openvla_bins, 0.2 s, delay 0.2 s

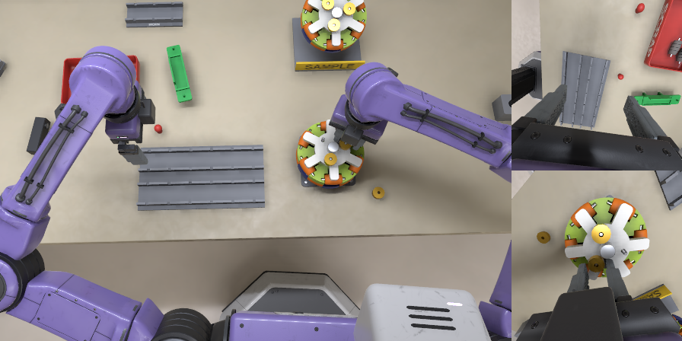R 191 -67 923, 0 29 96, -91 -41 12, 32. L -216 -69 840, 0 29 96, -3 -96 29, 94. Base. Camera 963, 0 -29 -96

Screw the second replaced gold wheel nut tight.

131 130 127 128 149 199 56 128 128 128 128 128 128 255 128 128 128
